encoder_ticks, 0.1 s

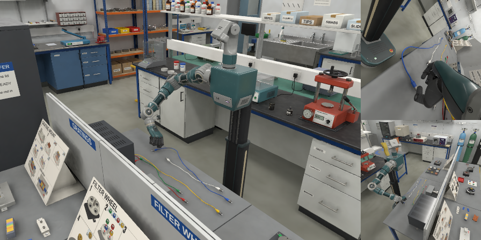R joints -19 69 -12 101 -74 55 66, 334 -315 29, 27 5 -96, -20 98 -1, 11, tips 17 29 107, 17 66 107, 6 43 74, -10 40 66, -21 39 59. Torso joints 845. Base. Camera 1210 961 946, -59 -69 -42, -77 64 1
1830,2829,1915,3194,1204,2678,2796,11,17,29,107,17,66,107,6,43,74,-10,40,66,-21,39,59,845,0,0,2048

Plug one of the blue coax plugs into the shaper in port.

1805,2750,2007,3193,1126,2760,2817,11,17,28,106,17,66,108,6,44,74,-10,40,65,-22,39,59,845,0,0,2048
